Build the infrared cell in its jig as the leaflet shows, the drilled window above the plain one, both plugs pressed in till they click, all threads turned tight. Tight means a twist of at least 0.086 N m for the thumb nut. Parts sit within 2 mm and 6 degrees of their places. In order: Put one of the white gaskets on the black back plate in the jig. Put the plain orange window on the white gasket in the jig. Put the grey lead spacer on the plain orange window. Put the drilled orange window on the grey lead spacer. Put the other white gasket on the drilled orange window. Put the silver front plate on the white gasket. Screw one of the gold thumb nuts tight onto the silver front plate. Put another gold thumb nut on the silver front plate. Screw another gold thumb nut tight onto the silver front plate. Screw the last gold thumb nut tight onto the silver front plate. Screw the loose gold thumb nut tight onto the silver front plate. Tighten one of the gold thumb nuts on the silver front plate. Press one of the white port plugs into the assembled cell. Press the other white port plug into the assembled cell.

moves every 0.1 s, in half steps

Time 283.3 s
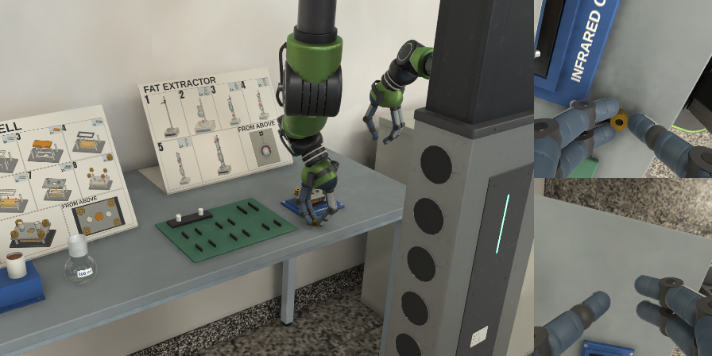C524 R581636631500600500581500441020t500481646i512518646m488518646e617567538 L534667567500600500578500437007t500512646i512489647m488488647e521569502

Lt500500499i500506500m500501500
Lt500501499i500506499m500500499
Lt500495498i500503498m500505498
Lt500491497i500503498m500507497
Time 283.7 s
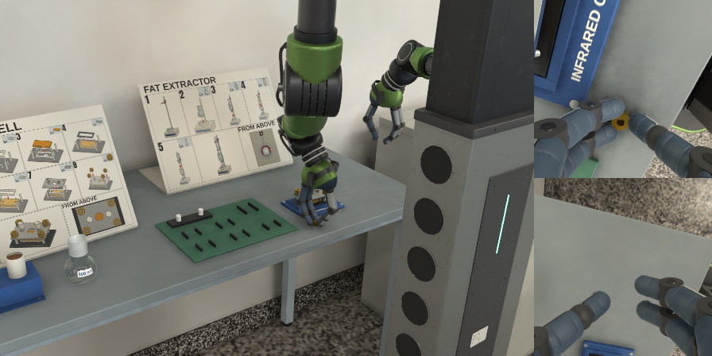C524 R581636631500600500581500441020t500481646i512518646m488518646e617567538 L534667567500600500578500437006t500513646i512492647m488488647e521569502

Lt500492498i500501499m500506498
Li500504498m500506498
Lt500494498
hold
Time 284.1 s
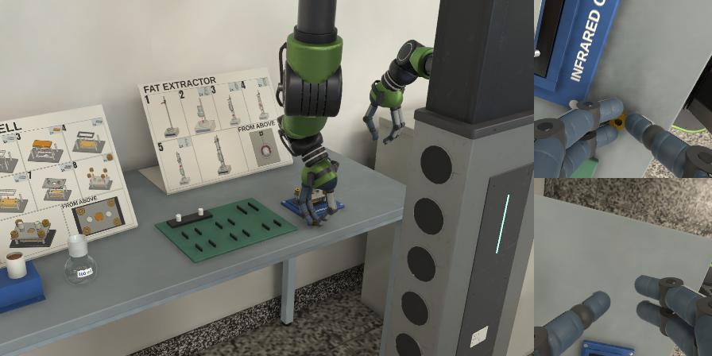C524 R581636631500600500581500441020t500481646i512518646m488518646e617567538 L534667567500600500578500437003t500510645i512491647m488490647e521569502

hold
hold
L501498498
L501492498
L501484498
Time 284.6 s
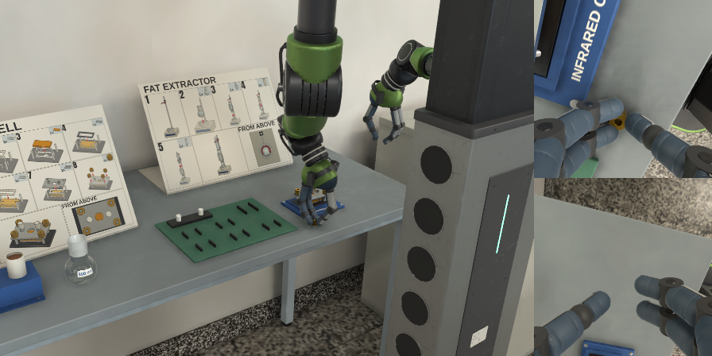C524 R581636631500600500581500441020t500481646i512518646m488518646e617567538 L534666567500600500578500437003t500510645i512491647m488490647e521569502

L501478498
L500474500500492500500
L500468500500454500500
L500458504500412500500
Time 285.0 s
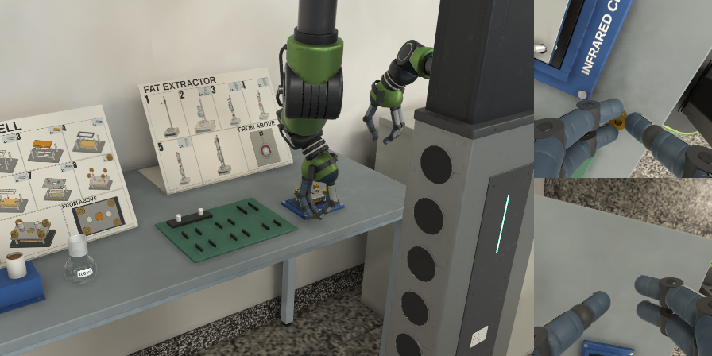C524 R581636631500600500581500441020t500481646i512518646m488518646e617567538 L534663567500600500582500443003t500510645i512491647m488490647e521569499

L497448517500380500500
L492442533500366500500t500493497i500505498m500507497
L488446551500362500500t500492496i500506497
L485458564500362500500t500491496m500508497
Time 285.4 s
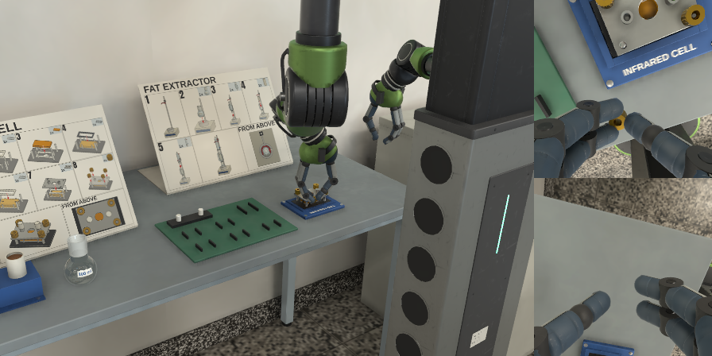C524 R581636631500600500581500441020t500481646i512518646m488518646e617567538 L532653573499600499597501524002t500509645i512492646m488490647e521569489

L483478571501362498500
L484498574503366499500
L487512557503376502500
L493522540503390502500
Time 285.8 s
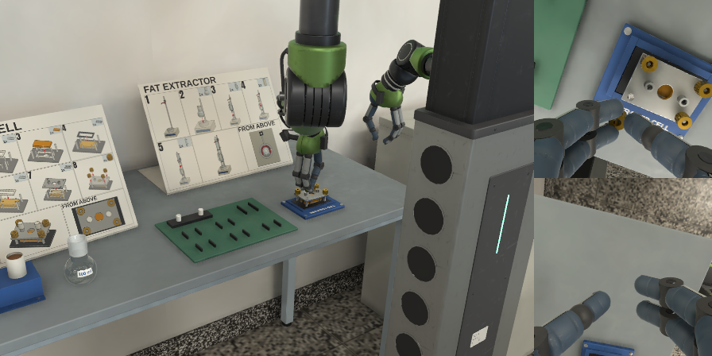C524 R581636631500600500581500441020t500481646i512518646m488518646e617567538 L529652584500600498559501581002t500509645i512492646m488490647e521569488

L497522524503408502500
L499516513504440500500
hold
Lt500493497i500505498m500507497
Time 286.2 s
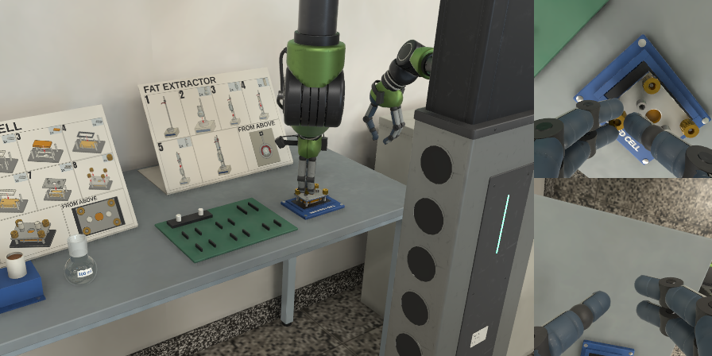C524 R581636631500600500581500441020t500481646i512518646m488518646e617567538 L529655587501600500520500598002t500509645i512492646m488490647e521569489

Lt500495498i500504499m500506498
hold
L501500498
L501502498496500500500i500505498
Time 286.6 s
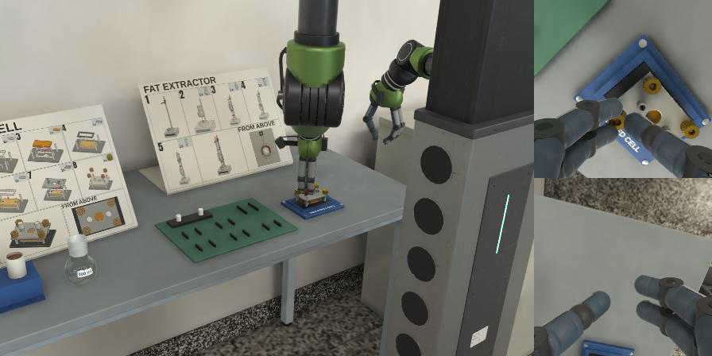C524 R581636631500600500581500441020t500481646i512518646m488518646e617567538 L529655587500600500520500598002t500509645i512491647m488489647e521569489

L502504501488500500500
L501508503486500501500
L499510502
L499510502493500500500
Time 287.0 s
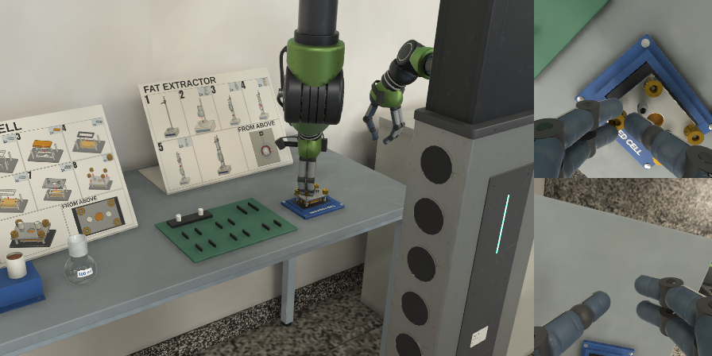C524 R581636631500600500581500441020t500481646i512518646m488518646e617567538 L529657587500600493520507598002t500509645i512491647m488489647e521569493

L498510499
L501508498498520499500
L504504498500554500500
L505502496500584500500t500494498m500507497
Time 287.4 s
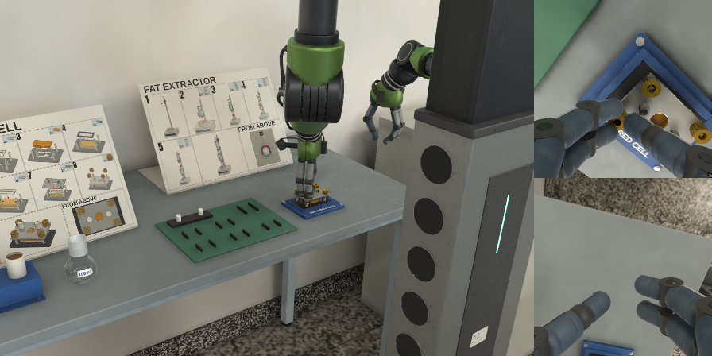C524 R581636631500600500581500441020t500481646i512518646m488518646e617567538 L529658587499600492537508593002t500509645i512491646m488489647e521569495

L505502496500608500500t500493498i500506498m500508497
L505500496501626498500t500492497
L505498496501638498500i500506497
L505498496499644497500
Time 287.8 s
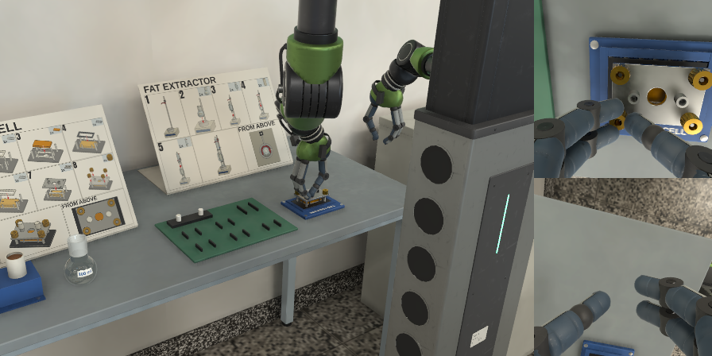C524 R581636631500600500581500441020t500481646i512518646m488518646e617567538 L530658587494600494584509553002t500510645i512492646m488490647e521569500

L503498495499646497500
L501498494498646499500
L501498494498644499500
L500498493497644501500
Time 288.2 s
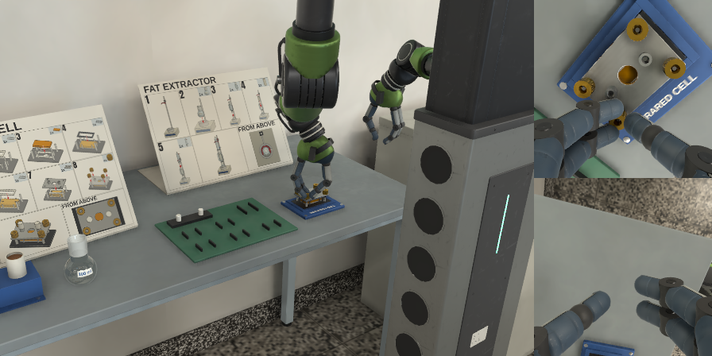C524 R581636631500600500581500441020t500481646i512518646m488518646e617567538 L530658586492600502591508460002t500509645i512491646m488490647e520568511

L499498495497644501500
L498498496497646501500
L500500500497646501500
L503500502498648499500
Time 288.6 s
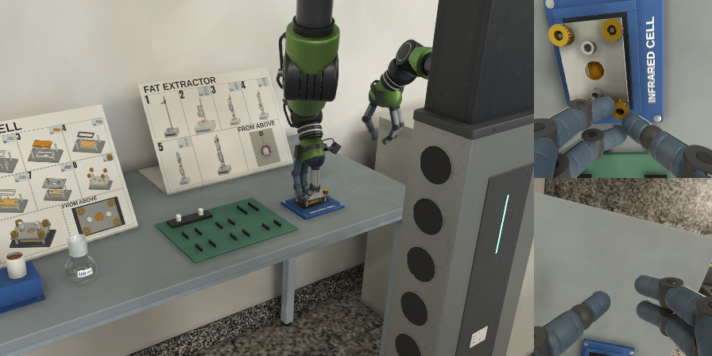C524 R581636631501600500581500441020t500481646i512518646m488518646e617567538 L527658584494600506541508409000t500507644i512485648m488496644e522566518

L510500503497648498500
L509502501497648501500
L507502500497648501500
L504502500499648502500
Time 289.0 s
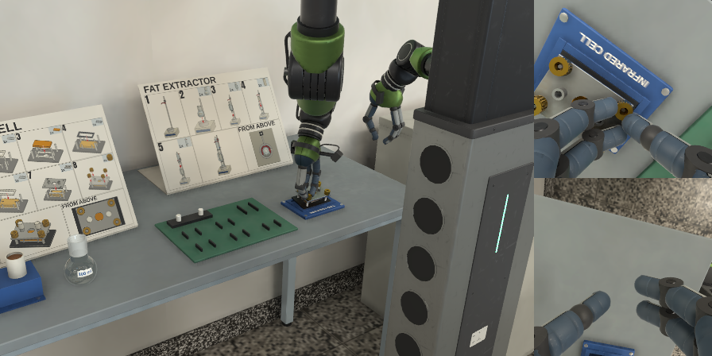C524 R581636631500600500581500441020t500481646i512518646m488518646e617567538 L528658585503600508448508415000t500508644i512487647m488497644e524566518

L502502501501646503500i500510497
L497502501501646503500
L496502502501646503500
L496504502501646503500i500514495m500496502
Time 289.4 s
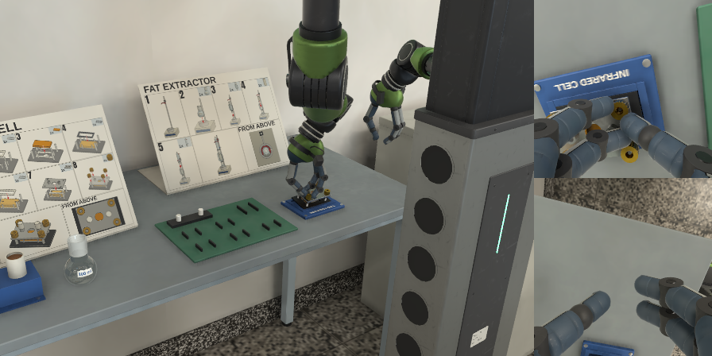C524 R582636631500600500580500441020t500481646i512518646m488518646e617567538 L528658587508600503402508483000t500507644i512484649m488501642e525568511

L497504501501646503500i500514495m500497502
L498504496501646503500
L500502496501644503500i500513495
L500502496502642501500
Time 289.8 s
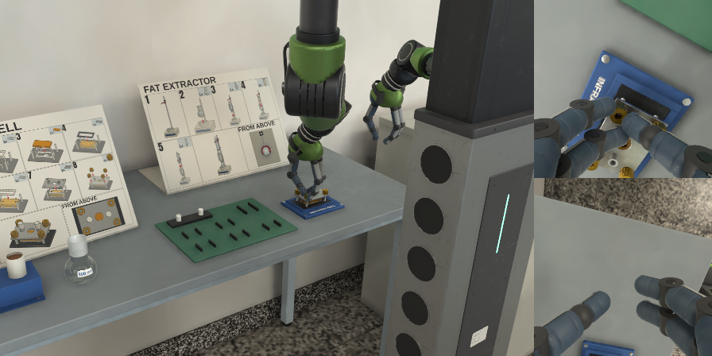C524 R582636631500600500581500441020t500481646i512518646m488518646e617567538 L529658587507600496423508563000t500508645i512486648m488498644e522569501

L499502497502632501500
L499502497503620499500
L503500499505606499500i500508497m500498501
L505502499505576499500i500508497m500495502
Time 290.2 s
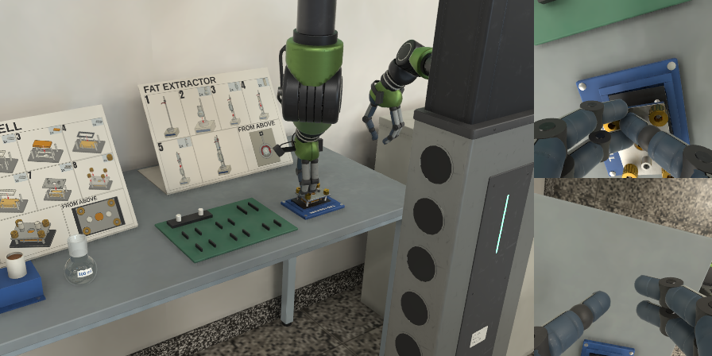C524 R581636631501600500581500441020t500481646i512518646m488518646e617567538 L527658587503600492480508598000t500506644i512495645m488503641e521569495

L507502500
Lt500495498m500495503
hold
hold
L508504498501502498500
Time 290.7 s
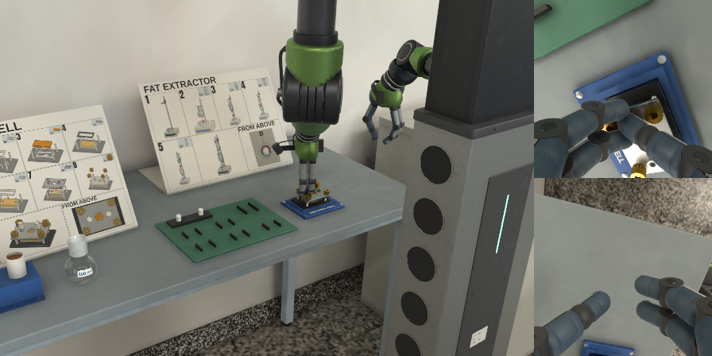C524 R581636631501600500581500441020t500481646i512518646m488518646e617567538 L527658587502600493491507599000t500505643i512496645m488502641e521569494

hold
hold
Lt500497498m500495503
Lt500498499i500502500m500494504
L510502499t500504500i500498500m500489504
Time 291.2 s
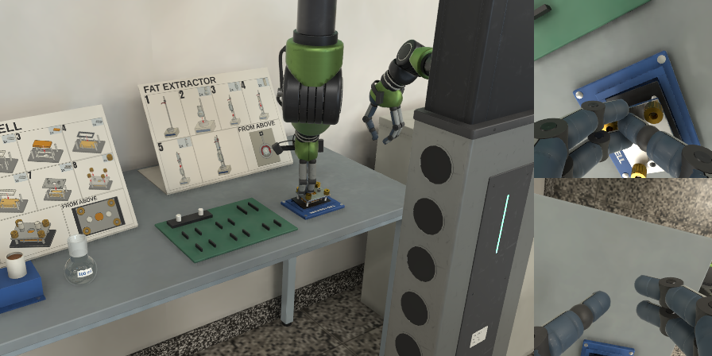C524 R581636631501600500581500441020t500481646i512518646m488518646e617567538 L527658587502600493492507599000t500505643i512496645m488502641e521569494

L511496497503500499500t500510502i500493501m500484505
L512490496510500503500t500512503i500491502m500481506
L510486494513488505500t500513503
L510488494511458504500t500513503i500495501m500482506
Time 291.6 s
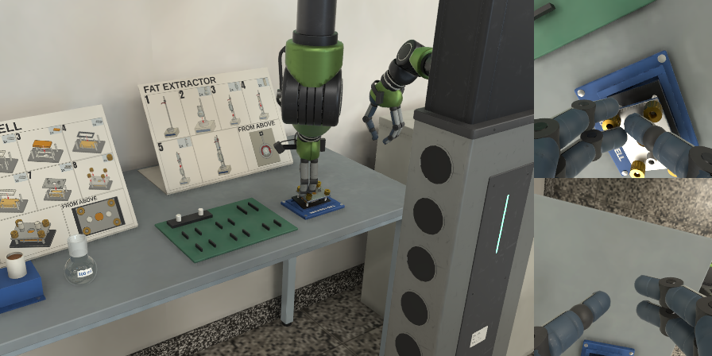C524 R581636631500600500581500441020t500481646i512518646m488518646e617567538 L528656587500600498488502599003t500512644i512488647m488495642e521569491

L508494498508430502500t500511503i500498500m500483506
L504498500504408500500m500484505
L501498503503386502500m500490504
L498498503502370501500t500498500m500501500
